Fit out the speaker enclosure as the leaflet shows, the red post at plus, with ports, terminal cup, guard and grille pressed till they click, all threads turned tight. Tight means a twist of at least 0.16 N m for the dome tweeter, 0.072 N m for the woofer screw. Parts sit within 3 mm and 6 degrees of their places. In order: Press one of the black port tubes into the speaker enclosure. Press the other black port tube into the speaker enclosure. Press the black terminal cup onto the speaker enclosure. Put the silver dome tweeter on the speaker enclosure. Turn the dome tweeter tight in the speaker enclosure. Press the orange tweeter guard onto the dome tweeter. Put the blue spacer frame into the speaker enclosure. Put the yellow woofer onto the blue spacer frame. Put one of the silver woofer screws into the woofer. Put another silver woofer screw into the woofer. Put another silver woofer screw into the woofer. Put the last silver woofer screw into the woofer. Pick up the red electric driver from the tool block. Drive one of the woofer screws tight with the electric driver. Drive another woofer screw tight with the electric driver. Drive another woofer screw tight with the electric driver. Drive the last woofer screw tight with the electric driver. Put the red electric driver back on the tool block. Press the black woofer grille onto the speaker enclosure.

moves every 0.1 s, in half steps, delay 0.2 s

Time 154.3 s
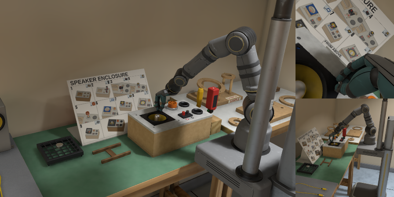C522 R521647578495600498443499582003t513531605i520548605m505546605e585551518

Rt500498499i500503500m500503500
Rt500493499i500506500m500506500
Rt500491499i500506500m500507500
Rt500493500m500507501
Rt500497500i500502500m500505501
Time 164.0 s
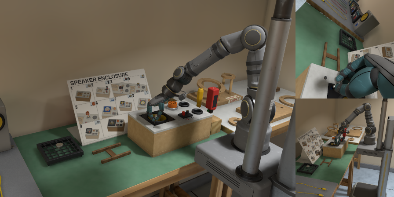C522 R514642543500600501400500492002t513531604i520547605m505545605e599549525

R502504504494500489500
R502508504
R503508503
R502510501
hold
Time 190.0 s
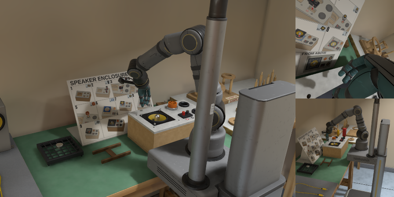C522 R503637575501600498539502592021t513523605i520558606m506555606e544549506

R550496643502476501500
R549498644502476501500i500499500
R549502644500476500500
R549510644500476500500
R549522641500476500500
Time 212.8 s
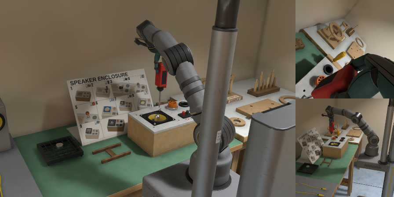C522 R520600579500600499582500557036t512513605i519562605m505562605e527563489

R509506502
R511510502
R507510501
R503508500
R500506500
R500504500
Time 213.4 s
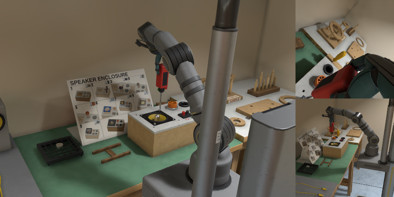C522 R522602579500600499582500557036t512513605i519562605m505562605e527562488

R502504501
R503502500
hold
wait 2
R502496501
R502492501
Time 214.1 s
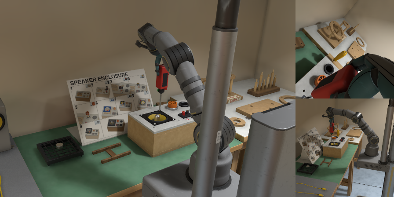C522 R522603579500600499582500557036t512513604i519562605m505562605e527562488

R502488501
R500484500
R500486500
hold
hold
hold
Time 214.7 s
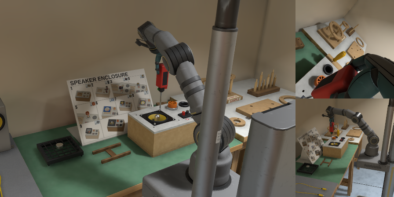C522 R522601579500600499582500557036t512513604i519562605m505562605e527562488

R503502500
R503506500t501526494i499486497
R503510500
R500508500
R500506500
R500506500
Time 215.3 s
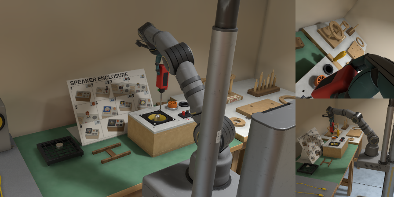C522 R522602579500600499582500557036t511513605i520561606m505562605e527562488

hold
hold
hold
hold
hold
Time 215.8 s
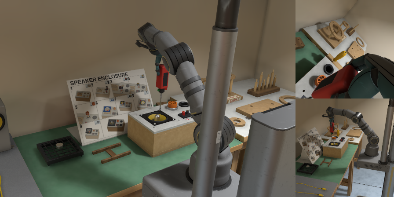C522 R522602579500600500582500557036t511513604i520561605m505562605e527562488

R502500501
R502496501t504526494i499487497
R502492501
R502488501
hold
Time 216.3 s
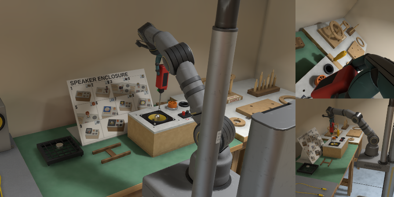C522 R522602579500600499582501557036t511513605i520561606m505562605e527562488

R502490501
hold
hold
hold
R501502498
R504506498
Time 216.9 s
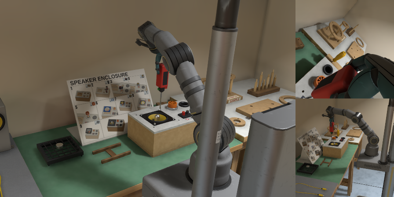C522 R522601579500600499582500557036t512513605i520561606m505562605e528562488

R504508498
R503508500
hold
R500506500
hold
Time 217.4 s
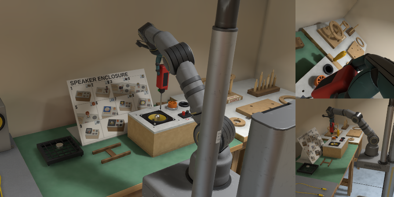C522 R522602579500600500582500557036t512513605i520561606m505562605e528562488

hold
hold
hold
R502504501
hold
R502500501
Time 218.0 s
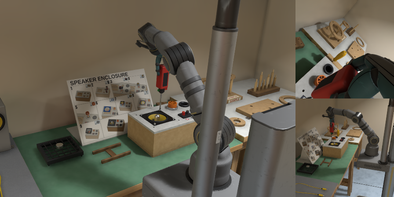C522 R522602579500600500582500557036t512513605i520561606m505562605e528562488

R502496501
R502490501
R502486501
Rt504527493
hold
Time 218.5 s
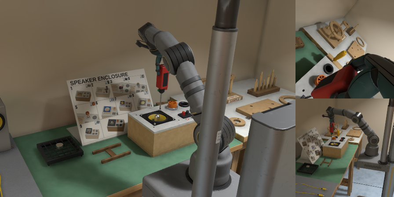C522 R522602579500600499582500557036t512513605i520561606m505562605e528562488

hold
hold
R497502500
R496506502
R495508503
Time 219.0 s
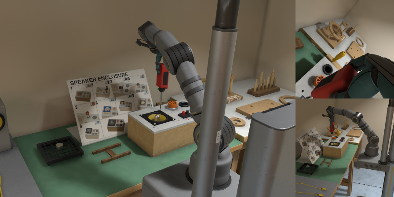C522 R522601579500600499582500557036t513513605i520562606m505561605e528562488

R496508502
R499506502t501526493
R500504500
hold
hold
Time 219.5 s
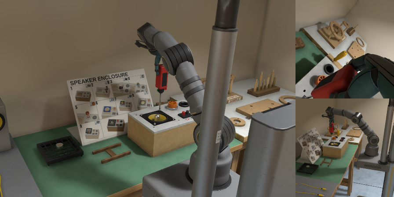C522 R521603579500600499582500557036t513513604i520561606m505562605e527562488

hold
hold
hold
R503500500
R503502500
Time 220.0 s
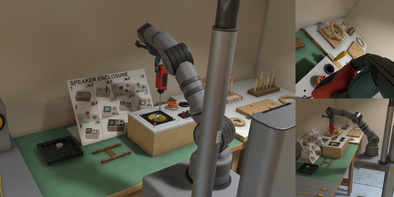C522 R521603579500600499582500557036t513513604i520561606m505562605e527562488

R501506498
R500508500
R500510500
hold
R500510503
R500510503
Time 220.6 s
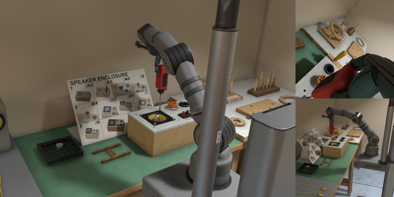C522 R521603579500600500582500557036t512513604i520561606m505561605e527562488

hold
hold
R500510500
hold
R499510502
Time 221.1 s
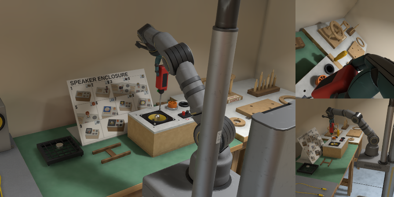C522 R522603579500600500582500557036t512513604i520561605m505561605e527562488

hold
hold
hold
hold
R502510501
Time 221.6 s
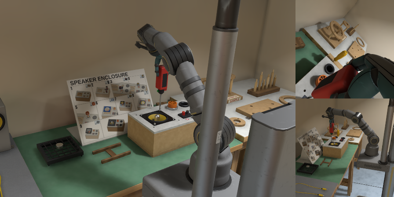C522 R521604579500600500582500557036t512513604i520561605m505561605e527562488

hold
hold
R499510502
hold
hold
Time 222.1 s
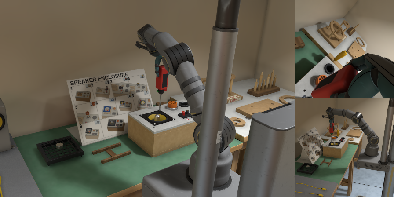C522 R522604579500600500582500557036t512513604i520561605m505561605e527562488

hold
hold
R500510503
hold
hold
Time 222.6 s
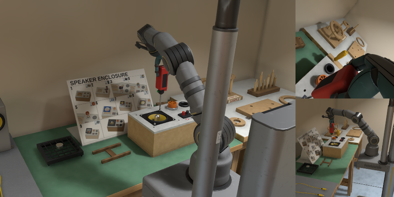C522 R522604579500600500582500557036t512513604i520561605m505561605e527562488

hold
R499510502
hold
hold
hold
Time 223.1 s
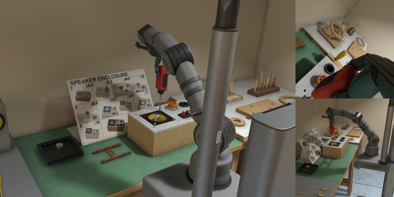C522 R522604579500600500582500557036t512513604i520561605m505561605e527562488

hold
hold
Rt506527494m500487496
R502510501
Rt512527494
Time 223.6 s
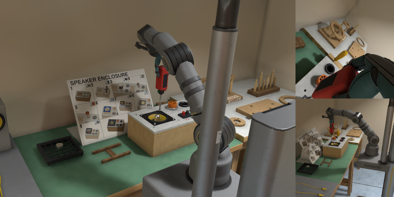C522 R521604579500600500582500557035t506513604i521560605m506562605e527562488

hold
Rt518528494i498492498
Rt520528494m497486496
Rt522528494i497492498
Rt523528494
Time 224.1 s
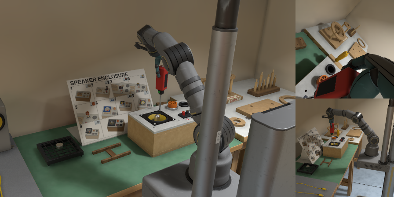C522 R521604579500600500581500559034t501513603i521557605m508562605e527562487

R503510500
hold
Rm497485495
hold
hold
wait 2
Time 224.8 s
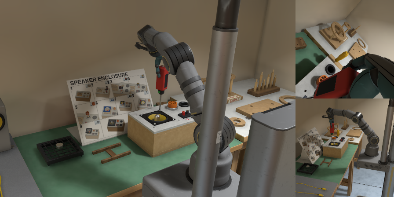C522 R521604579500600500581500559035t503512603i520558605m507562605e527562487

R502502501499498502500
R502496501499488502500
R502494501499472502500
R502494501500462500500t521529493i498490497m497485495
R502492501500454500500
R502492501500452500500
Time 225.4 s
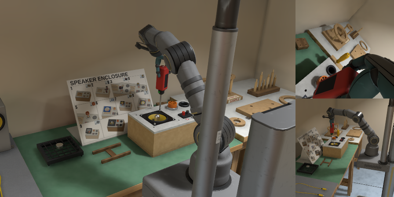C522 R522604579500600499572500569036t508512604i520559605m506562605e530559485

R502492501500454500500
R502492501500456500500t513529492i498487497m499488496
R502492501500460500500
R502492501500464500500
R502490501502476501500t504527492
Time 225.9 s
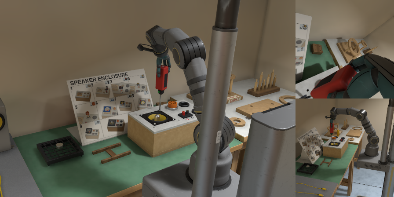C522 R522604579500600499547501588036t519512605i519561606m504560605e536554480

R502488501t501527493m501490497
R500488500502496501500
Rt497526494
Rt495526494
hold
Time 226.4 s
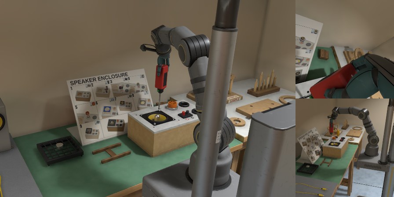C522 R522602579500600500535500594034t524513604i518562606m504559605e539553479

Rt494526493i500485496
hold
Rt494526493m500490496
R500494497500502500500
R499478483500508500500
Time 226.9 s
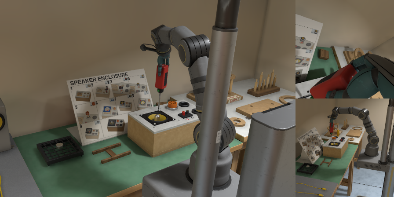C522 R522603579500600500535500594036t518512605i519562606m504560605e539553479

R495458463500518500500
R489444434500532500500
R486442410500544500500t499526493m500488495
R483458395500552500500
R481480388500556500500
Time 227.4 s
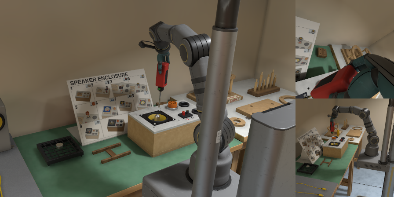C522 R520597572500600500545500589036t514512605i519561606m504561605e540551474

R483502386498556499500
R482520391496554499500i500487497
R486534410496546499500
R490540435496534499500
R496532462
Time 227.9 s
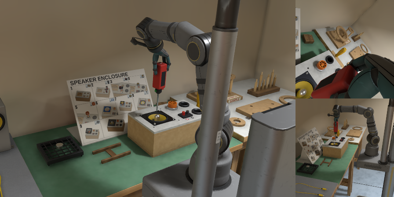C522 R516595550500600500575500567036t512512604i520561605m505561605e545548467

hold
hold
hold
hold
R502504501
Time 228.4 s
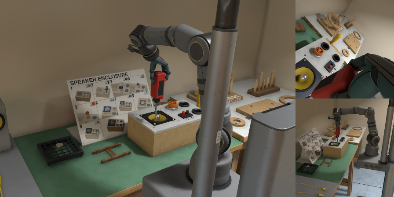C522 R515600544500600498582501558036t511512604i520561605m505561605e545548466

R502508501
R502512501
R500510500
R500508500
R500506500
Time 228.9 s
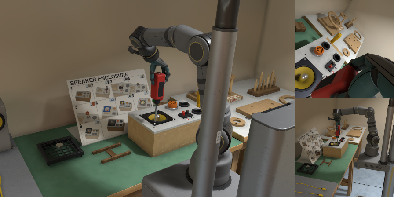C522 R515602544500600498582501558036t511512604i520561605m505561605e545548466

R502506501
R502504501
hold
hold
R500498503
R500492503t503527494i498487497
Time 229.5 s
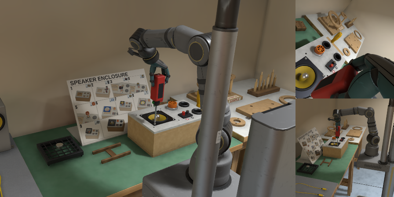C522 R515603543500600498582501558036t511512604i520561605m505561605e545548466

R500488503
R502484501
hold
hold
hold
hold
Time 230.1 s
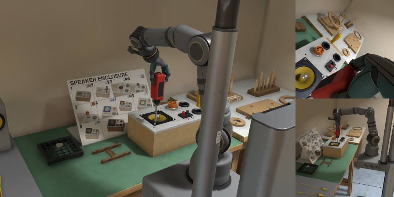C522 R515601544500600498582501558036t512512605i519561605m505561605e545548466

R499502502
R497506503
R497508503
R499506502
R502506501
hold
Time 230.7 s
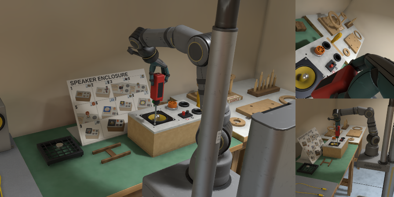C522 R515603544500600498582501558036t512512605i519561605m505561605e544548466

R502502501
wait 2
R500496500
R500492500
R502486501
R502484501
R502486501
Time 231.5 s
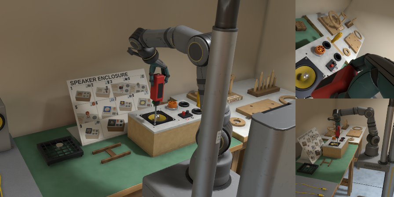C522 R515602544500600498582501558036t512512605i519561605m505561605e544548466

hold
hold
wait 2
R502504501
R504508501
R504510501
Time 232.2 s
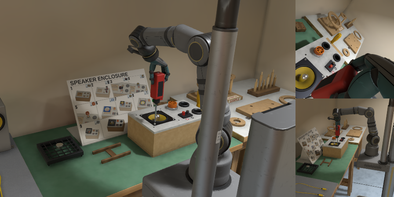C522 R515601544500600498582501558036t512512605i519561605m505561605e544548466

R503508503
R502506501
R502506501
hold
hold
